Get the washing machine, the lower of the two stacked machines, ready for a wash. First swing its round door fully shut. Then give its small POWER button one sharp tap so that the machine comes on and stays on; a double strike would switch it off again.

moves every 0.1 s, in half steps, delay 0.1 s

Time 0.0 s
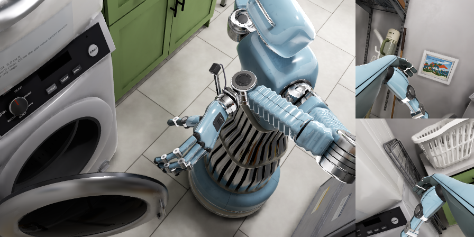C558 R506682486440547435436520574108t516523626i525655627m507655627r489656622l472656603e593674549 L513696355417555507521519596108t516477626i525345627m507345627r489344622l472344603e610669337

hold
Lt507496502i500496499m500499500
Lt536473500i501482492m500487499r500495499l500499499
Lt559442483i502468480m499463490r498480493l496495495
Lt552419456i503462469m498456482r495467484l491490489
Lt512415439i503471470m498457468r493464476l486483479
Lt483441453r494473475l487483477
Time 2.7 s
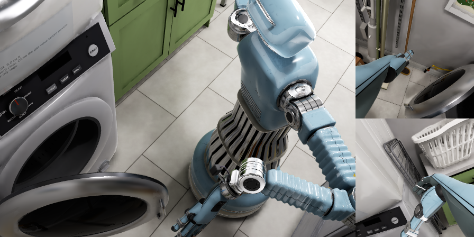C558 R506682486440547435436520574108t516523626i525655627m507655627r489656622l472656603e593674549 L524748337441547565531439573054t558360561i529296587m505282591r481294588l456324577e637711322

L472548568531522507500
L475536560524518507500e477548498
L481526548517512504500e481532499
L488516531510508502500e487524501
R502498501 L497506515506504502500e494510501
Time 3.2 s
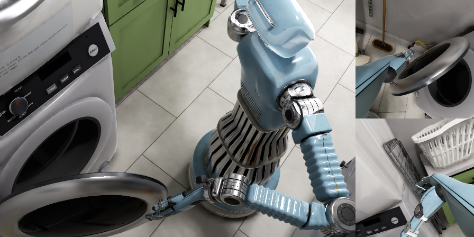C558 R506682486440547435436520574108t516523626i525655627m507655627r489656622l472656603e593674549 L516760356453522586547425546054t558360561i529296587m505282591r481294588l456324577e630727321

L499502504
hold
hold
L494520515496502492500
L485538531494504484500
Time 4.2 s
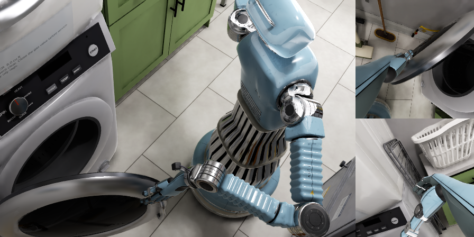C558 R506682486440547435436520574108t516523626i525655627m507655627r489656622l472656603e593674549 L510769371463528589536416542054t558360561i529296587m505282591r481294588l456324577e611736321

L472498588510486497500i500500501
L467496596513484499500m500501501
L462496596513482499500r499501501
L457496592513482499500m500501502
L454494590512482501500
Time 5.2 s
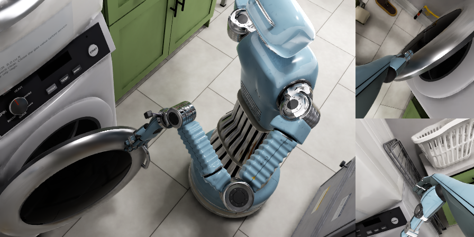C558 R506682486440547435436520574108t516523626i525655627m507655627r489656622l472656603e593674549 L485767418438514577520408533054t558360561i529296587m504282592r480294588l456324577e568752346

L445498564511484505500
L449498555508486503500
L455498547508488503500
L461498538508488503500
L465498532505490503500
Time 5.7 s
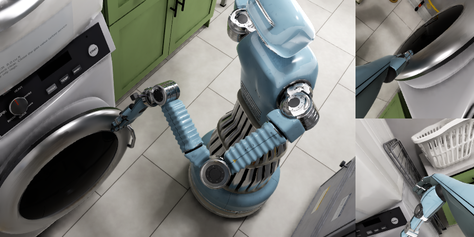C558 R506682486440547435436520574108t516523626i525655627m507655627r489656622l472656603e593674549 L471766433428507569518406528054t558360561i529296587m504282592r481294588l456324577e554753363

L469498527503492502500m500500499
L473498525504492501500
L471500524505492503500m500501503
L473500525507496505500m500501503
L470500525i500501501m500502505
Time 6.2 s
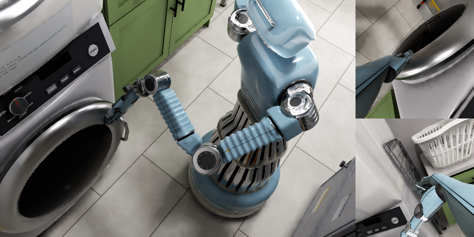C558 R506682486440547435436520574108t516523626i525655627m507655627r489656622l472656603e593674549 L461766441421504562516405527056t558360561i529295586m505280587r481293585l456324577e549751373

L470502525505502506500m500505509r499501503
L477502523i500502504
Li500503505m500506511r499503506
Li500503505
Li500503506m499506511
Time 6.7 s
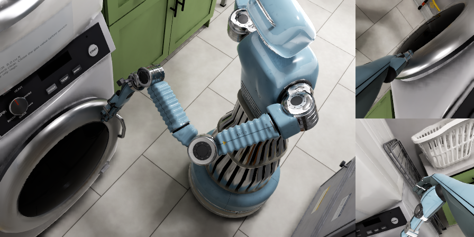C558 R506682486440547435436520574108t516523626i525655627m507655627r489656622l472656603e593674549 L457766444420507560513405529057t558360561i529294584m505279586r481292584l456324577e546748379

L494498505m499506511r499503505
L509488491508504513500i500503506m499507511r499503505
L523472474504506512500i500503504r499503505
L523446457492510514500m500507510r500502504
L517430448481512513500i500499498m501504507r501499499
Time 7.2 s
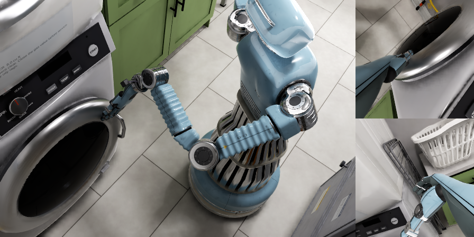C558 R506682486440547435436520574108t516523626i525655627m507655627r489656622l472656603e593674549 L461762441422505562517406530051t558360561i529298590m504285596r480295590l456324577e547749375

L503426453474512513500i500498497m501498497r501498497
L489428463469512513500m501495493
L480434473469512510500
L474440477469512510500
L472444480469512510500m500500499
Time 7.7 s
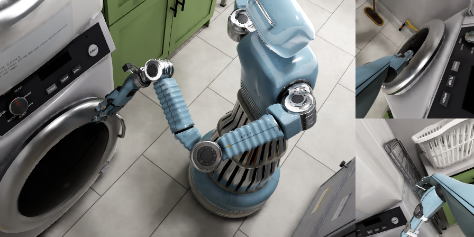C558 R506682486440547435436520574108t516523626i525655627m507655627r489656622l472656603e593674549 L459743431428515568531420551054t558360561i529296587m505282592r480294588l456324577e544735366

L468442480469512510500
L462440478470512511500
L459440478473510510500
L465450480481508506500
L473462483488504504500
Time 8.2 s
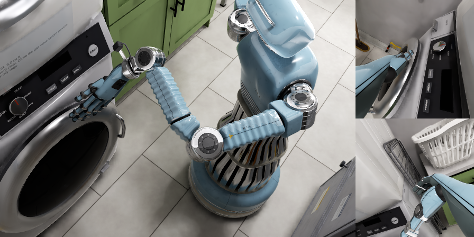C558 R506682486440547435436520574108t516523626i525655627m507655627r489656622l472656603e593674549 L449728425434528569544439567054t558360561i529296587m505283592r480294588l456324577e541720367

L486478488
L497492498499500502500
L500498500
hold
hold
Lt499501503i501504507m500509513r500502502
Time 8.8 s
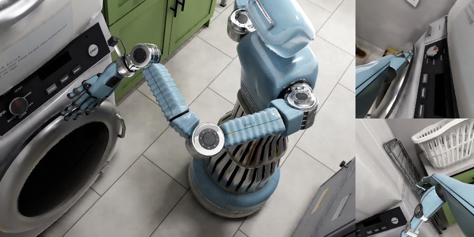C558 R506682486440547435436520574108t516523626i525655627m507655627r489656622l472656603e593674549 L446724423434530569545443568054t558360561i529296587m505283592r480294588l456324577e541715368

Lt498506511i502511516m500562546r502531532l501510513
Lt493512518i503525530m500628529r506601541l508556537
Lt484516519i502529530m501636463r509637492l520604515
Lt480515514i501522520m502582434r508604438l520600466
Lt487509507i500512509m501523451l522552448
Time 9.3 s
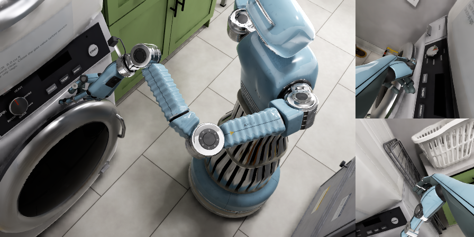C558 R506682486440547435436520574108t516523626i525655627m507655627r489656622l472656603e593674549 L446725424434530569545443568000t545373581i532324621m506431600r489424611l464416607e541716368

Lt495505504i500506504l505512464
Lt498502500m500501495l501501490
L499500502t498501500r499500498l501500497
L490506515t499501501l500500497
L478514528t499500500l500500498
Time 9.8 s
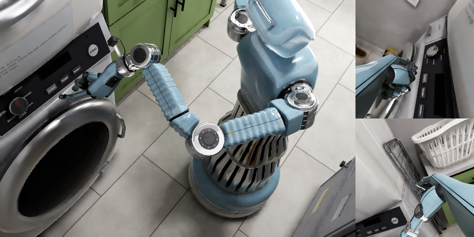C558 R506682486440547435436520574108t516523626i525655627m507655627r489656622l472656603e593674549 L446725424434530569545443568000t535381585i532333627m506438570r491442563l479442560e541715368

L469520534l500500498
L464520531
L460522533
L465520529l501500499
L505498496
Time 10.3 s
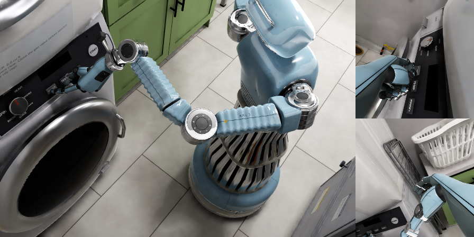C558 R506682486440547435436520574108t516523626i525655627m507655627r489656622l472656603e593674549 L436730433434530569545442568000t534381586i532333627m506438569r490442563l478442557e537716379

L549476461
L571462440
L578456438
L572460443e531500429
L566466448
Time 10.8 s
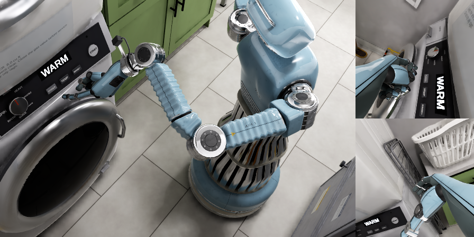C558 R506682486440547435436520574108t516523626i525655627m507655627r489656622l472656603e593674549 L451722421434530569545443568000t534381586i532333627m506438569r490442563l478442557e541715366

L555472456
L544476465
L532482476
L521490483
L511494491
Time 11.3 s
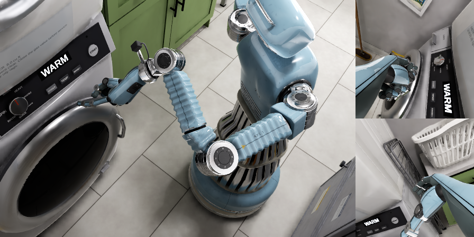C558 R506682486440547435436520574108t516523626i525655627m507655627r489656622l472656603e593674549 L462716413434530569545443568000t534381586i532333627m506438569r490442563l478442557e548714354

L504498498
hold
hold
hold
hold
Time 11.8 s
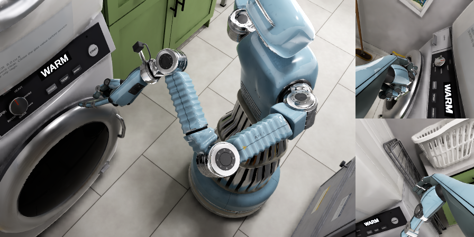C558 R506682486440547435436520574108t516523626i525655627m507655627r489656622l472656603e593674549 L464716412434530569545443568000t534381586i532333627m506438569r490442563l478442557e549713353

hold
hold
hold
hold
hold
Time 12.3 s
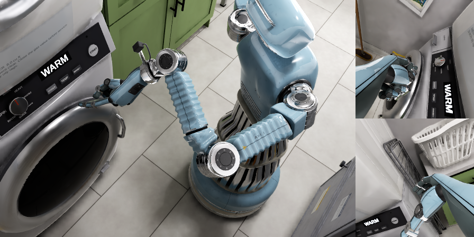C558 R506682486440547435436520574108t516523626i525655627m507655627r489656622l472656603e593674549 L464716412434530569545443568000t534381586i532333627m506438569r490442563l478442557e549713353

done
